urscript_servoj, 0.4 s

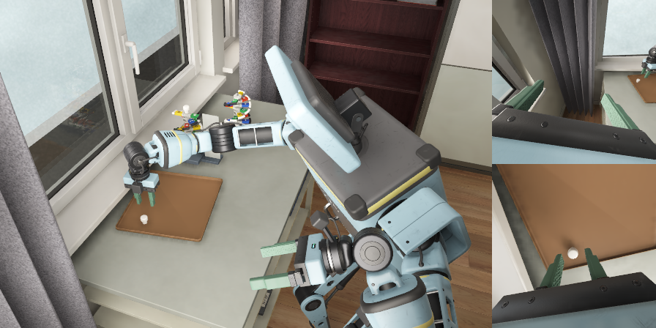R joints 90 44 -49 61 -118 97 133, 605 -456 92, -2 -2 -100, -82 57 0, 41. L joints 86 61 -11 139 -109 79 15, 467 248 474, 84 -42 -33, -52 -78 -34, 110. Torso joints 377. Base. Camera 699 741 1140, -29 -74 -61, -93 37 0
servoj([1.5716, 0.7706, -0.8566, 1.0655, -2.0671, 1.6995, 2.3143]) # right
rq_move(160) # right
servoj([1.5085, 1.0576, -0.1898, 2.4195, -1.8990, 1.3861, 0.2604]) # left
rq_move(0) # left
set_torso([0.377])
set_base([0.000, 0.000, 0.0000])

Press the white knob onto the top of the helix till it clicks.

servoj([1.5688, 0.7006, -0.8657, 0.9538, -2.0828, 1.6142, 2.2718]) # right
set_base([0.000, 0.000, -0.0001])
